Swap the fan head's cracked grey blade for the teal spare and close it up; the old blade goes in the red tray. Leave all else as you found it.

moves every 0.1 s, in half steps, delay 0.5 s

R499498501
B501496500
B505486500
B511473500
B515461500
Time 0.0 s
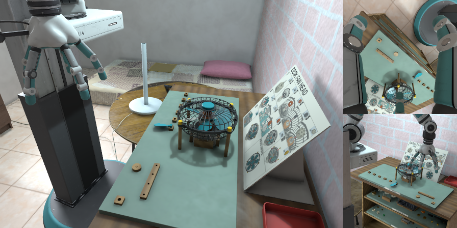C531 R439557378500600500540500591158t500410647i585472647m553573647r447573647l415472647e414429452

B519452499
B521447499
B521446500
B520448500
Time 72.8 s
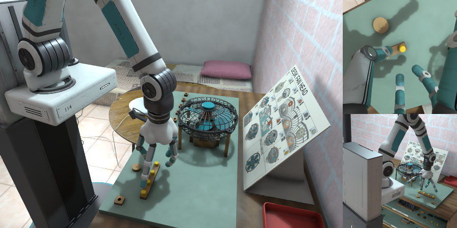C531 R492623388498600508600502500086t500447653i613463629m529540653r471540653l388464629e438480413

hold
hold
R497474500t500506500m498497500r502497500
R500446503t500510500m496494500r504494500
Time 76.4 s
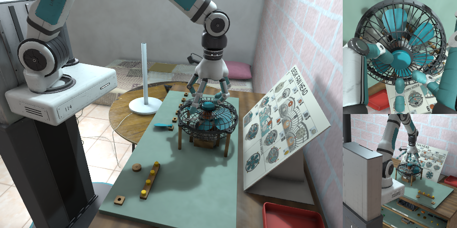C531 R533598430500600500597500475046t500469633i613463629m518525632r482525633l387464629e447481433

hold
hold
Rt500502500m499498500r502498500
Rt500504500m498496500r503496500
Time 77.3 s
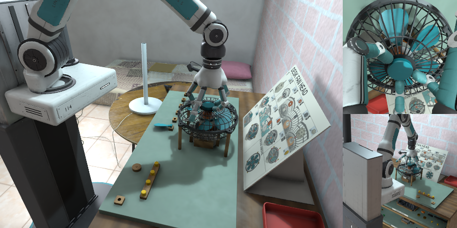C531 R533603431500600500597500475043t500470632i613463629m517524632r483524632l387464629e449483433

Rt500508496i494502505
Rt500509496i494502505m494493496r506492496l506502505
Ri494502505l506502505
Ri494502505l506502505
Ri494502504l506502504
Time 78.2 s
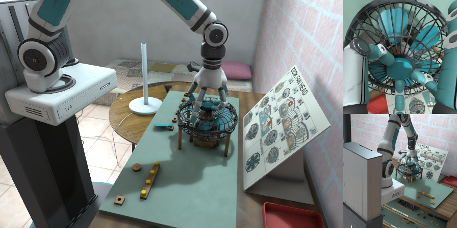C531 R533603431500600500597500475038t500472632i603467638m516521632r484521632l397467638e449483433

Ri505498496l496499496
Ri506498495l494498495
Rl493498495
Ri505498495l493497494
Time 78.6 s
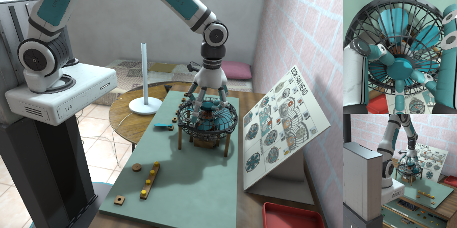C531 R533603431500600500597500475038t500472632i601467638m516521632r484521632l399467638e449483433

hold
hold
hold
R497482497
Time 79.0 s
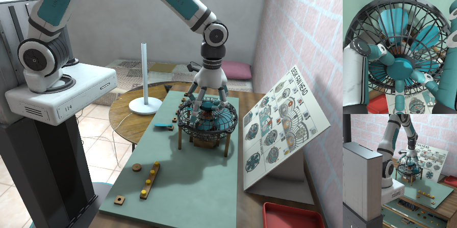C531 R533603431500600500597500475038t500472632i606465634m516521632r484521632l393466634e449483433

R499460499
R500434506
R502420517
R510446550
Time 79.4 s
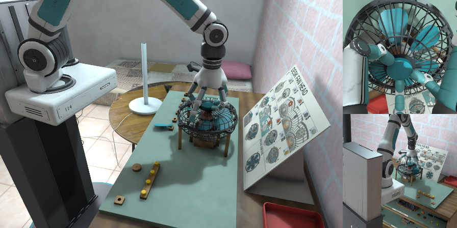C531 R533603431500600500597500475038t500472632i610464630m516521632r484521632l389463630e449483433

R518482583
R523506600
R525512602
R522516599
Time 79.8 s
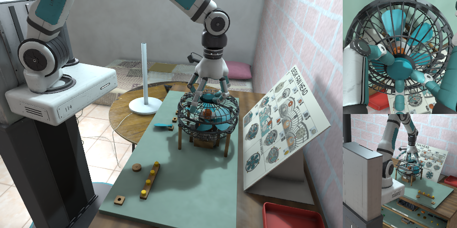C531 R533591432500600500597500475038t500472632i610464631m516521632r484521632l389463630e443479433

R522514599
R523514600
R523516600
R522526596
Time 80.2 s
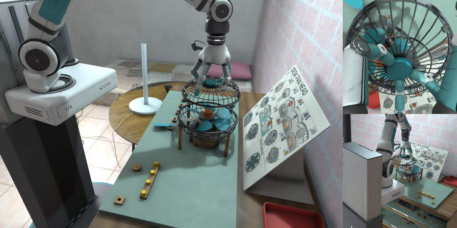C531 R539590453500600499597500475038t500472632i610464631m516521632r484521632l389463629e448482440

R519538590
R513560569
R508582544
R503596521
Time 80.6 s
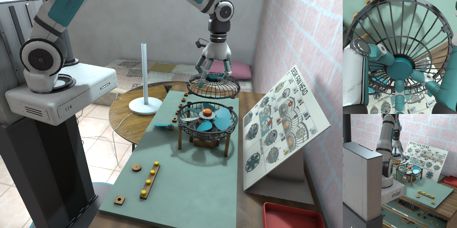C531 R544594476500600499597500475038t500472632i610464631m516521632r484521632l389463629e455489450

R500596506
R499578499
R497556497
R497534497
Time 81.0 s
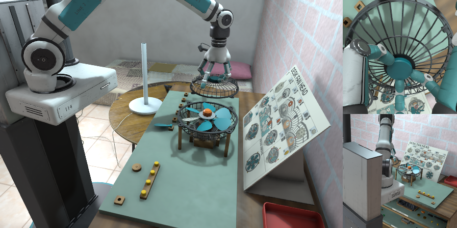C531 R548608491500600499597500475038t500472632i610464631m516521632r484521632l389463629e463499458

R496516498
R497504500
hold
hold
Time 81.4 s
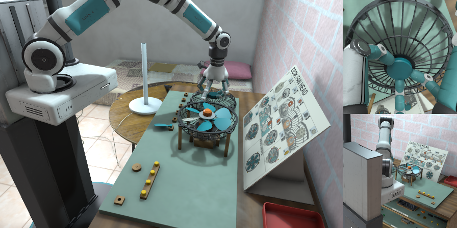C531 R549626492500600499597500475038t500472632i610464631m516521632r484521632l389463629e469507461

Rt500506497i502500499m496495497r504495497
Rt500502499i501500500m498498499r501498499
Rt500499500i499500500m500501500r500500501
Rr500501500
Rt500499500m501501500r500501500
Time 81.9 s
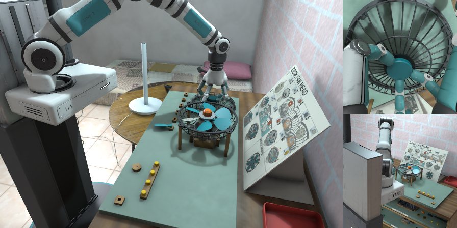C531 R549628492500600500597500475039t500471632i611464630m516521632r484521632l389463629e470508461

Rt500499500m501501500r499501500
Rt500497501m502503500r498503500
Rt500497502
Rt500497502r498503501
Rt500497502m501502501r498503501
Rm501502501
Rt500497503m501501501
R497498497500502500500t500497503
R497480497500514500500t500496503r500500501
R496464498500526500500r501499500
R496464498500536500500t500501500i503499499r501499501
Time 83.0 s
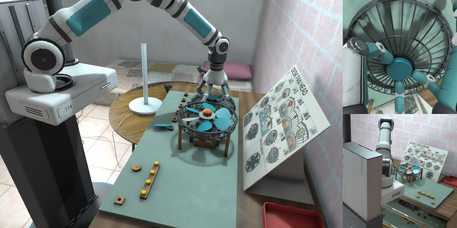C531 R549628492500600500597500475047t500469632i607465632m518525631r481525631l389463629e470508461

R496476498500540500500t500502499i504499498l499500500
R499488499500526500500i500500501m500501501r500500501l500500501
Rt500501499i502500499r500501500l500500501
R497498500l499500500
hold
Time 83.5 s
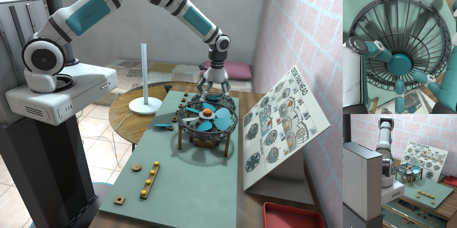C531 R548623492500600500591500458049t500465634i609464631m519525632r481526632l389463629e468506460

hold
hold
Rt500498502i499500501m502502502r498502502l501500500
Rt500486510i493502506m509512510r491512510l507502505
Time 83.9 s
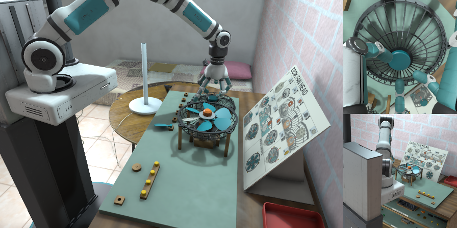C531 R548622492500600500585500447049t500467633i612463630m519526633r481526633l387463629e468505460

Rt500466516i483506513m521528516r479528516l516505512
Rt500452511i477508515m529539511r471539511l520507512
Rt500460503i480507511m525534503r475534503l517506508
Rt500475498i487504506m515521498r485521498
hold
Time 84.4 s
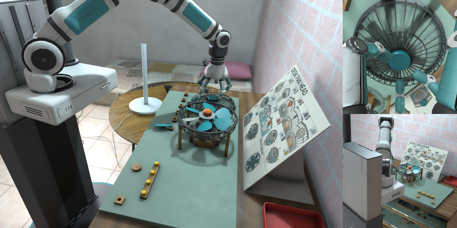C531 R548622492500600500585500448052t500466634i612463630m520527634r480527634l390464632e468505460

Rt500496499
hold
hold
R497472497500502500500t500506500i496501501m498497500r502497500l504501501
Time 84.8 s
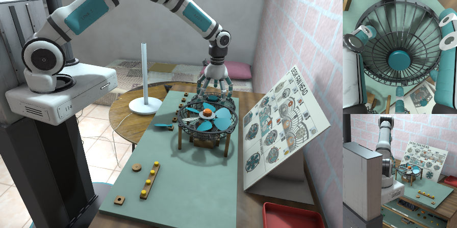C531 R548622492500600500585500448151t500417648i589471645m549568648r451568648l413472646e468505460

R496446490500508500500t500510500i493502500m496494500r504494500l507502500
R489428467501530499500t500512500i490503500m494492500r506492500l510503500
R483426442500554500500t500509500i490503500m494492500r506492500l510504500
R478442422500572500500t500507500i490503500m494492500r506492500l510504500
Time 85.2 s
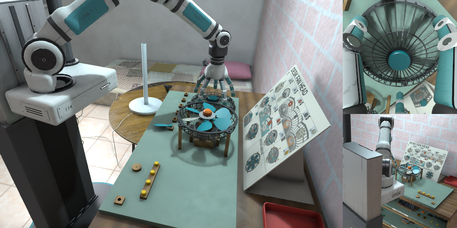C531 R548622492500600500585500448158t500410647i586472646m553573647r447573647l415472646e468505460

R475466412500584500500t500505500i490504500m494492500r506492500l510503500
R474476408500590500500t500504500i489504500m494492500r506492500l511503500
R475476407499590501500t500505500i489504500m494492500r506491500l511503500
R475476407499590501500t500506500i489503500m494492500r506491500l511504500
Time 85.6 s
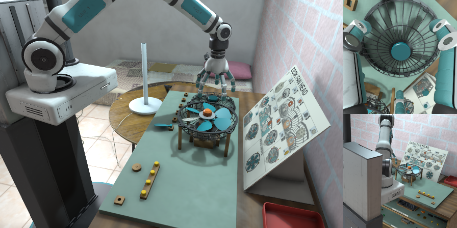C531 R547610487500600500575500434144t500421647i577475647m548565647r452565647l424475647e462497455

R474478408500590500500t500507500i489503500m494492500r506491500l511504500
R474478408500590500500t500508500i489503500m494492500r506491500l511504500
R475478407499590501500t500509500i489504500m494491500r507491500l511504500
R476478408499588501500t500509500i489504500m493491500r507491500l511504500
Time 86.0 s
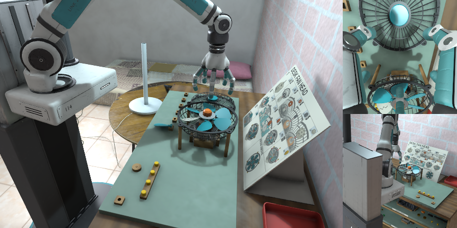C531 R542602468500600501520500402124t500428647i564479647m541556647r460556647l436479647e455488446

R477480415497582500500t500508500i489504500m493491500r507491500l511504500
R481492437497562500500t500509500i489504500m493490500r507491500l512503500
R488506463500538500500t500510500i489504500m493490500r507490500l512503500
R494508484500516500500t500511500i488504500m493490500r507490500l512503500
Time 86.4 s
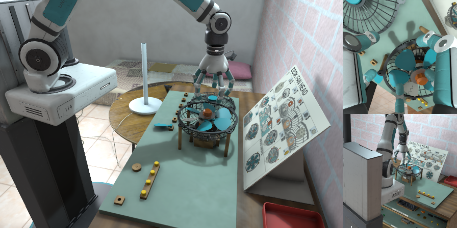C531 R537598447500600501453501412101t500437647i551483647m534546647r467545647l449484647e449483437

R496502496t500511500i489503500m493490500r507490500l507503500
Rt500511499i494502499m496494499r504495499l505502499
R497498500500500500500t500511499i495501499m496494499r504495499l504502499
Rt500511500l503501500
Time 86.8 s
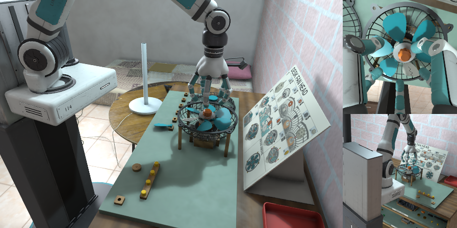C531 R533596431500600500414500449076t500448647i539488647m526535647r475535647l462488647e446481433

Rt500501499m498498499l502500499
Rt500514494i479507489m486481489r514481489l522507489
Rt500502500i500500501m499499500r501499500l501500500
Ri504499502r498503502
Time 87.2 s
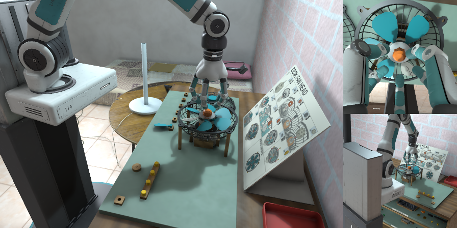C531 R533596430500600500412500453051t500462647i528491647m519525647r482525647l472491647e446481433

Rt500496502i506498503m503505503r496505503l494498503
Rt500514493i481506489m488484489r511484489l518506489
Rt500499501i503499501m502502501r498502501l497499501
Rt500499501i503499501m502502501r498502501l497499501
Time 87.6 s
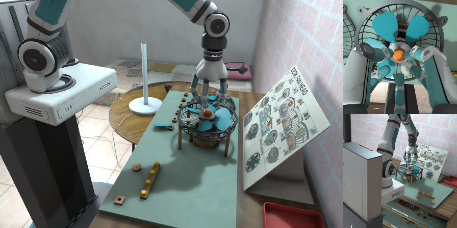C531 R533597430500600500412500453026t500474644i517494642m511515642r490514642l483494642e446481433

Rt500494504i513496506m508511506r492511506l487496506
hold
hold
hold
